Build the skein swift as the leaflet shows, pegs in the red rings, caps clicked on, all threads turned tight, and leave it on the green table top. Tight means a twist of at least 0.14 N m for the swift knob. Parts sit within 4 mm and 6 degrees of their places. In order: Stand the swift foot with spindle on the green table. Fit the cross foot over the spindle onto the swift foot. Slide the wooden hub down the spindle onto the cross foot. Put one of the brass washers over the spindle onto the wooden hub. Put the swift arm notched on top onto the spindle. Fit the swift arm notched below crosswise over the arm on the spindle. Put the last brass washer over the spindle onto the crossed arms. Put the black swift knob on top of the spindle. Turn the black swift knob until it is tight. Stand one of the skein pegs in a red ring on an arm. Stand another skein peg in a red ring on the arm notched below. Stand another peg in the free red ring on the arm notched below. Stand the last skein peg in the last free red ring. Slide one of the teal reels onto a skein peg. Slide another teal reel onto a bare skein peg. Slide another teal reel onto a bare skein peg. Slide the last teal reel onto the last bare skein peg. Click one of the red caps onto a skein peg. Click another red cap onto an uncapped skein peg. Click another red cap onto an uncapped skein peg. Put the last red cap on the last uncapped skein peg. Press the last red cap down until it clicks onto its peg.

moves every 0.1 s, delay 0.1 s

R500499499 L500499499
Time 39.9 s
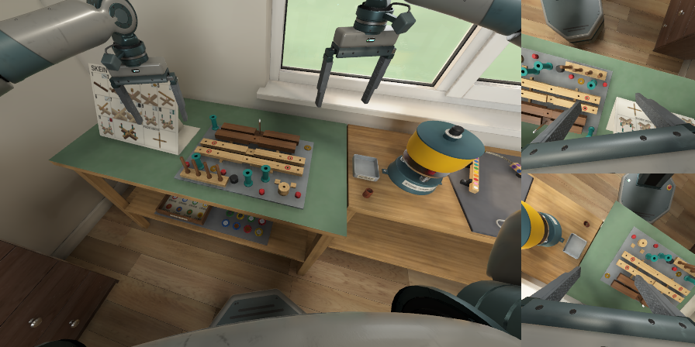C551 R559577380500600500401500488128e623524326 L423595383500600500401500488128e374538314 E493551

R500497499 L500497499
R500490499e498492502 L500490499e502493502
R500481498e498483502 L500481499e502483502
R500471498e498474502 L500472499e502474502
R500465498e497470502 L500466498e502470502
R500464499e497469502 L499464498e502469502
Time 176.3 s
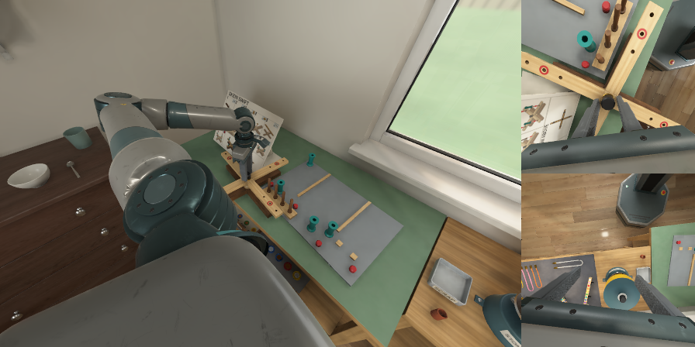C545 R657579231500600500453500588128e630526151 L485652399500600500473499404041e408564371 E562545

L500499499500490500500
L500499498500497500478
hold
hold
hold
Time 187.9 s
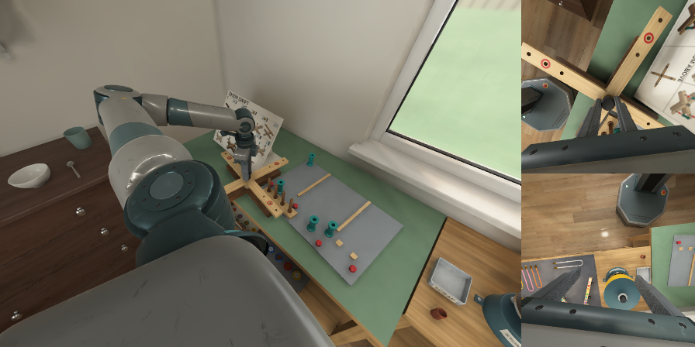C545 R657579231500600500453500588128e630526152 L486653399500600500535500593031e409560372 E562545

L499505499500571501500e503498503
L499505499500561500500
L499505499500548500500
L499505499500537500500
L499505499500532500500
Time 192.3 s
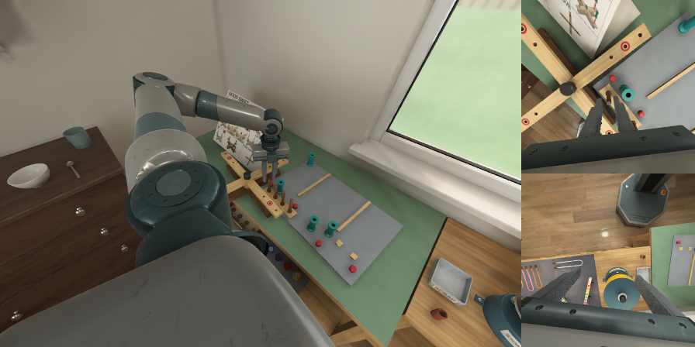C545 R657579231500600500453500588128e630526151 L509651391500600500599500513026e428557384 E562545

L499511499
hold
hold
L500499499500500500474
L500499499
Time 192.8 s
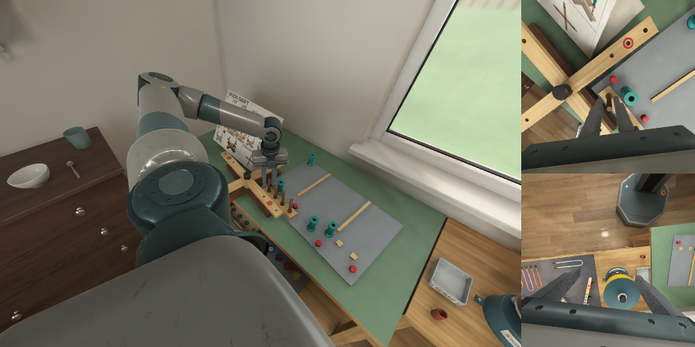C545 R657579231500600500453500588128e630526151 L509657391500600500599500513026e430557385 E562545

hold
hold
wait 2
L499491499
L499480499
L498463500
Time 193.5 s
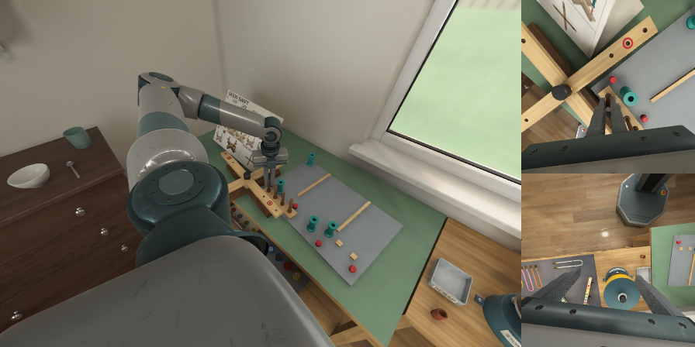C545 R657579231500600500453500588128e630526151 L509656391500600500599500513011e429557385 E562545

L496449502501499500500
Re501501502 L489441508500497500500e480500490
L481441515500495500500e476504486
L470449525500492500500e473505484
L461459533500490500500e471504482
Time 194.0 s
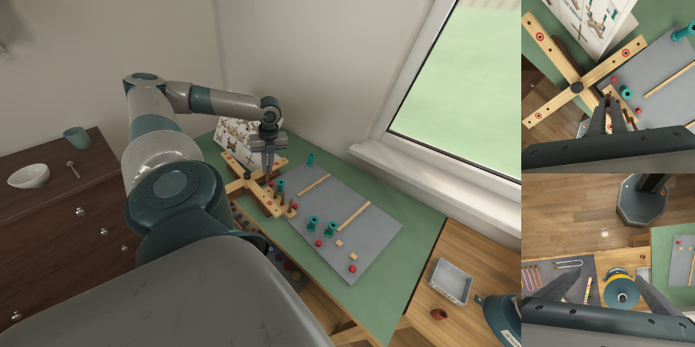C545 R657579231500600500453500588128e630526151 L506638393500600500599500515011e422557381 E562545

L453473539500488501500e471504481
L449483542500487501500e475506482
L447493544500487501500
L447500545500487501500
L447507545501487500500
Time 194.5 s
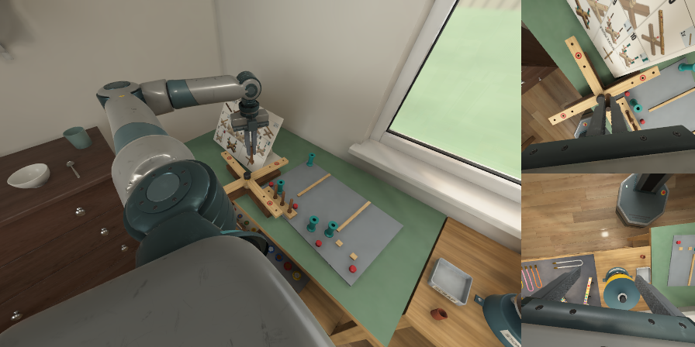C545 R657579231500600500453500588128e630526151 L489627408500600499595500531011e411559374 E562545

L448512544501487500500e488502490
L450517542501487500500e491504492
L454520538501488501500e496505496
L464521530501491501500
L475519521501494501500
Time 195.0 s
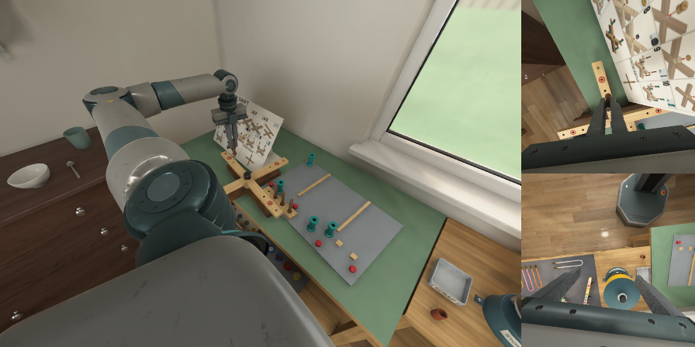C545 R657579231500600500453500588128e631526151 L468632426501600499588500547011e406561369 E562545

L486513511
L493506504501498500500
L498501500501499500500
L499499499
hold
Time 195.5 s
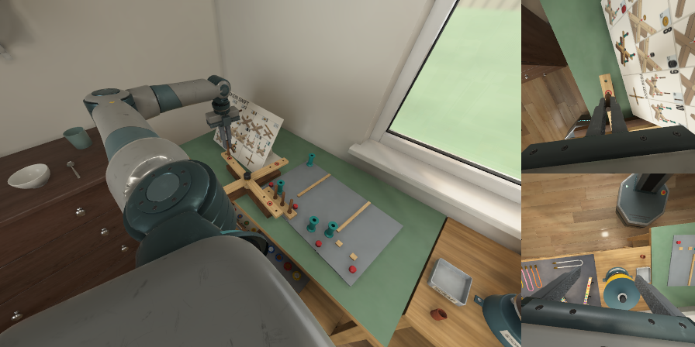C545 R657579231500600500453500588128e631526151 L462638432500600500585500552011e405561369 E562545

hold
L500503499
L500507500
L499511500
L499511499
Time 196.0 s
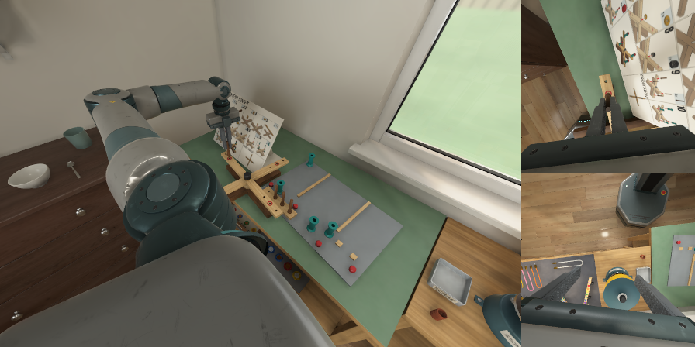C545 R657579231500600500453500588128e631526151 L462640432500600500585500552011e406561369 E562545

L500511499
L500511499
L499510499499500499500
L499508500497500498500
L498508500496500497500
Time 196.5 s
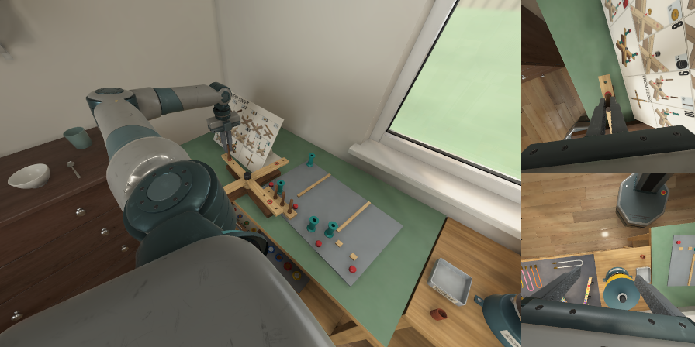C545 R657579231500600500453500588128e631526151 L462644433500600499585500552011e406561370 E562545

L498508501496500497500
L498510500496500497500
L499510500496500497500
L499508500
hold
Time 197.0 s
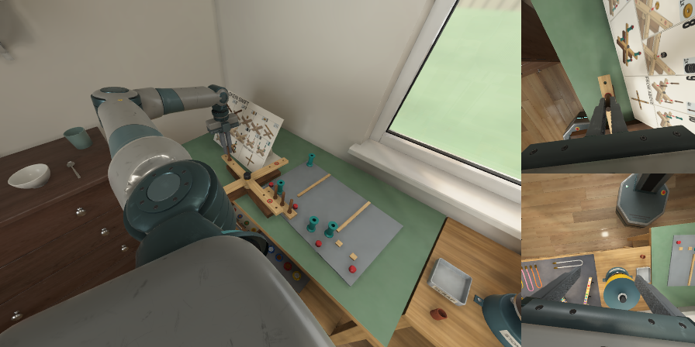C545 R657579231500600500453500588128e631526151 L461648434505600494585499552011e408561371 E562545

hold
hold
hold
L500499497502500501500
L501494496504500503500
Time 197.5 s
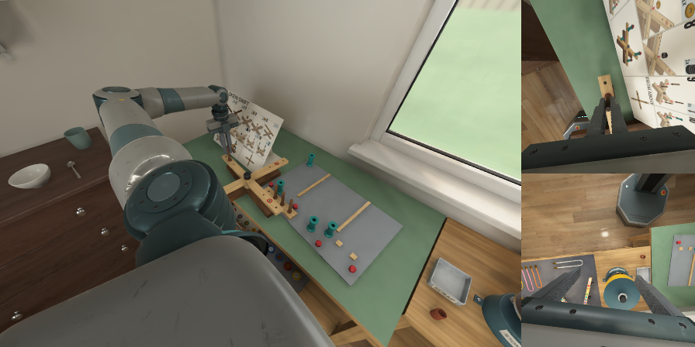C545 R657579231500600500453500588128e631526151 L461648434505600493585499552011e409561372 E562545

L501490496505500504500
L501488496505500504500
L501490496504500503500
L500493497503500501512
hold
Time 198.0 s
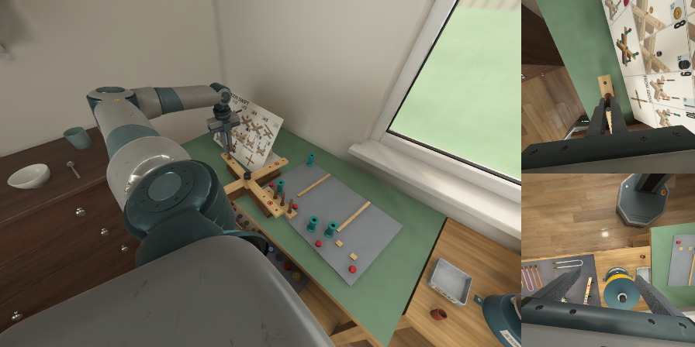C545 R657579231500600500453500588128e631526151 L462645432500600499585500552011e407560370 E562545

hold
L500498499500500500500
hold
hold
hold
